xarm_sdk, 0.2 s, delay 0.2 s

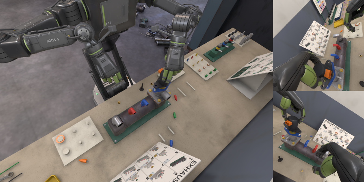R 400 -195 273, 0 17 -99, 100 0 0, 34, tips 15 22 124, 23 71 125, 6 71 125, -10 40 66, -21 39 59. L 521 7 285, 0 1 -100, -71 70 0, 44, tips 15 -15 124, 23 -75 125, 6 -75 125, -10 -43 56, -22 -42 51. Base. Camera 769 -378 821, -40 35 -85, 58 81 6
right.set_servo_cartesian([399.9, -194.8, 273.4, -179.8, -9.8, 90.2])
right.set_gripper_position(301)
right.move_thumb(14.7, 22.2, 124.3)
right.move_index(23.4, 70.8, 124.9)
right.move_middle(6.4, 71.4, 125.5)
right.move_ring(-9.8, 40.5, 65.8)
right.move_little(-21.3, 39.4, 59.3)
left.set_servo_cartesian([521.2, 7.3, 285.2, 179.8, 0.4, -134.6])
left.set_gripper_position(394)
left.move_thumb(15.1, -15.2, 124.4)
left.move_index(23.3, -74.5, 125.4)
left.move_middle(6.3, -74.9, 125.2)
left.move_ring(-10.0, -43.2, 55.8)
left.move_little(-21.7, -41.6, 50.7)
base.move(0.0, 0.0, 0.0)

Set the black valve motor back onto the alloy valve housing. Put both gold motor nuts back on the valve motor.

right.set_servo_cartesian([400.1, -194.8, 274.2, -179.8, -9.8, 90.2])
right.set_gripper_position(303)
right.move_thumb(14.9, 22.1, 124.3)
right.move_middle(6.4, 71.3, 125.5)
right.move_ring(-9.9, 40.5, 65.5)
right.move_little(-21.1, 39.3, 59.3)
left.set_servo_cartesian([520.9, 6.6, 274.4, 179.8, 0.4, -134.6])
left.set_gripper_position(261)
left.move_thumb(16.7, -42.3, 118.4)
left.move_index(21.8, -60.6, 122.4)
left.move_middle(6.1, -61.1, 120.6)
left.move_ring(-10.1, -43.4, 55.6)
left.move_little(-21.3, -41.6, 50.6)
